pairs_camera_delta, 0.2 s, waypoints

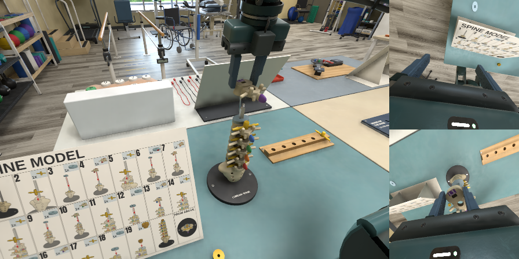R 110 -111 415, -2 69 72, 98 -13 16, 41. L -387 31 197, 0 79 61, 95 -19 24, 110. Base. Head -18 38. Camera 526, 0 -79 -62

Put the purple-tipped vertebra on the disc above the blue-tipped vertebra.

R: position x=+8 y=+19 z=-4 rotation rx=+0.0 ry=+6.7 rz=+5.2 grip=-13 | base forward=+0 left=+0 turn_left=+0.0
